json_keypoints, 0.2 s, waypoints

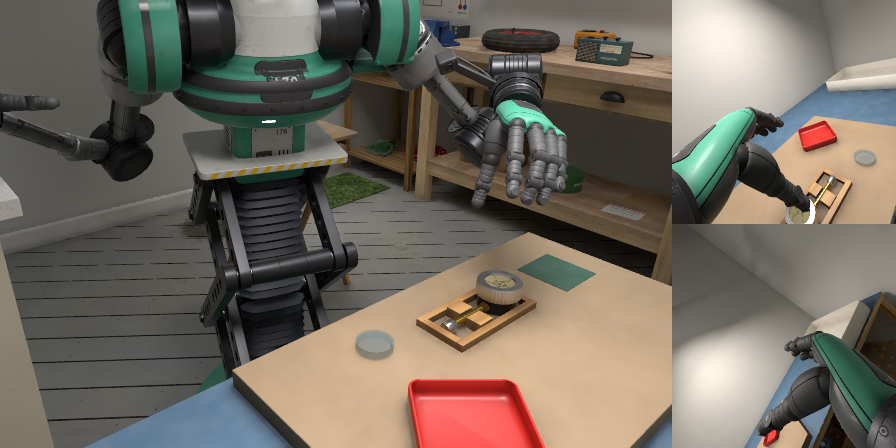R 318 -385 1099, 70 71 11, 71 -70 4, 96, tips 15 -12 123, 21 106 124, 4 106 125, -13 107 122, -28 104 102. L 524 130 1003, 32 -44 -84, -86 23 -45, 96, tips 15 12 123, 21 -106 124, 4 -106 125, -13 -107 122, -28 -104 102. Base. Camera 1026 -291 1248, -84 36 -41, 39 92 1
{"right": {"points": [234.0, -470.2, 1086.4, 276.6, -344.3, 1096.9, 358.9, -426.0, 1101.3], "thumb": [14.9, -12.0, 123.1], "index": [21.1, 105.7, 124.2], "middle": [3.9, 106.3, 125.3], "ring": [-12.6, 106.7, 121.6], "little": [-28.1, 104.4, 102.2]}, "left": {"points": [485.8, 182.5, 1104.3, 473.7, 143.5, 977.4, 573.9, 116.4, 1029.3], "thumb": [15.1, 12.0, 123.1], "index": [21.1, -105.7, 124.2], "middle": [4.0, -106.2, 125.3], "ring": [-12.5, -106.9, 121.5], "little": [-28.1, -104.4, 102.2]}, "base": [0.0, 0.0, 0.000]}

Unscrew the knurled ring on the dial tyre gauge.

{"right": {"points": [234.2, -470.3, 1086.4, 276.8, -344.4, 1096.8, 359.0, -426.1, 1101.2]}, "left": {"points": [494.4, 177.4, 1099.3, 481.9, 166.3, 967.0, 566.9, 103.7, 1015.1], "thumb": [15.0, 11.9, 123.1], "index": [21.1, -105.6, 124.2], "ring": [-12.6, -106.9, 121.5]}, "base": [0.1, -0.1, 0.000]}
